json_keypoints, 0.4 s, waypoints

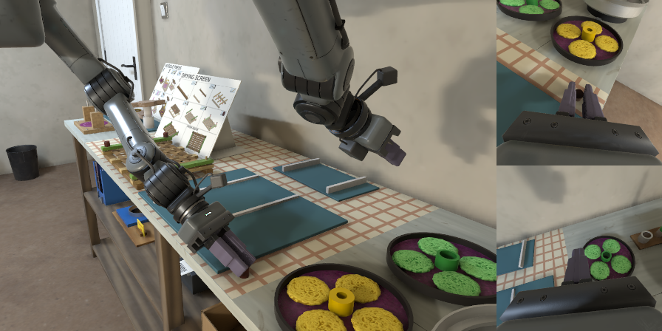R 599 -395 210, 82 -7 -57, -8 -100 0, 0. L 333 -307 25, 39 -73 -56, -88 -48 0, 17. Base. Camera 50 -813 418, 48 81 -33, 86 -50 0
{"right": {"points": [501.2, -387.1, 278.6, 600.1, -385.2, 210.0, 598.5, -405.1, 210.0]}, "left": {"points": [286.0, -220.4, 92.3, 316.8, -316.4, 24.7, 349.7, -298.5, 24.6]}, "base": [0.0, 0.0, 0.000]}

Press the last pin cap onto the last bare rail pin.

{"right": {"points": [501.2, -387.0, 278.6, 600.1, -385.0, 210.0, 598.5, -405.0, 210.0]}, "left": {"points": [289.8, -191.9, 117.2, 331.9, -282.2, 49.6, 349.0, -272.0, 49.5]}, "base": [0.0, -0.1, 0.000]}
